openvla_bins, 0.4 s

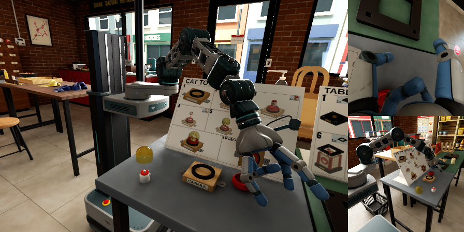R 241 176 407, 26 93 -25, -88 12 -46, 84, tips 0 -52 158, 93 0 158, 0 52 158, 24 0 98. Base. Camera 324, 4 -95 -30

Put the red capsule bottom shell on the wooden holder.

96 100 178 142 175 150 133 128 128 128 128 128 128 128 128 128 128 128 128 128 128 128
